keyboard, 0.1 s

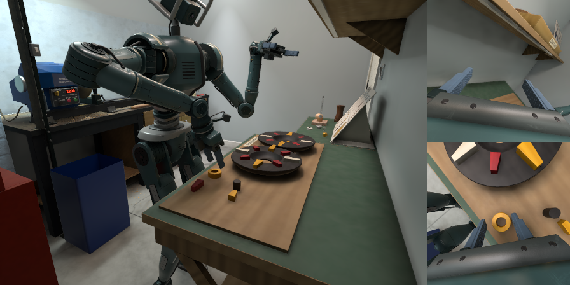R 8 315 772, 30 93 22, 58 1 -81, 55. L 294 -61 1066, 40 7 -91, -89 -22 -41, 110. Base. Camera 1228, 0 31 95, 100 -1 0

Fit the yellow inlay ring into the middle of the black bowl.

-
